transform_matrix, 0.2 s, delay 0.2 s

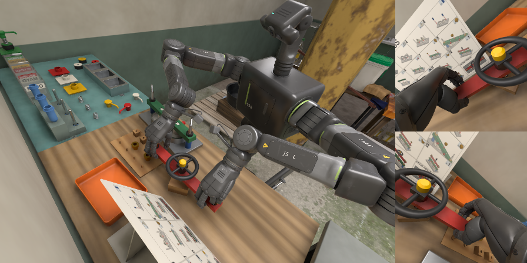R 535 6 87, 0 -1 -100, 95 32 0, 30, tips 15 24 124, 23 69 125, 5 69 126, -10 43 56, -22 42 51. L 459 230 86, 0 0 -100, -95 -32 0, 30, tips 15 -25 124, 23 -69 125, 5 -69 125, -10 -42 56, -22 -42 51. Base. Camera 675 440 605, -41 -62 -67, -88 45 13
right matrix: -0.319 0.948 -0.002 0.535 0.948 0.319 -0.008 0.006 -0.007 -0.004 -1.000 0.087; gripper: 0.030; thumb: 0.015 0.024 0.124; index: 0.023 0.069 0.125; middle: 0.005 0.069 0.126; ring: -0.010 0.043 0.056; little: -0.022 0.042 0.051
left matrix: 0.320 -0.947 0.005 0.459 -0.947 -0.320 0.001 0.230 0.001 -0.005 -1.000 0.086; gripper: 0.030; thumb: 0.015 -0.025 0.124; index: 0.023 -0.069 0.125; middle: 0.005 -0.069 0.125; ring: -0.010 -0.042 0.056; little: -0.022 -0.042 0.051
base: 0.000 0.000 0.000

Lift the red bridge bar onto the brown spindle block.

right matrix: -0.318 0.948 -0.002 0.535 0.948 0.318 -0.010 0.005 -0.009 -0.005 -1.000 0.059; gripper: 0.015; thumb: 0.018 0.054 0.114; index: 0.021 0.052 0.120; middle: 0.005 0.054 0.120; ring: -0.010 0.042 0.056; little: -0.021 0.041 0.051
left matrix: 0.321 -0.947 0.004 0.459 -0.947 -0.321 -0.002 0.230 0.003 -0.003 -1.000 0.059; gripper: 0.015; thumb: 0.018 -0.054 0.113; index: 0.021 -0.053 0.120; middle: 0.005 -0.053 0.119
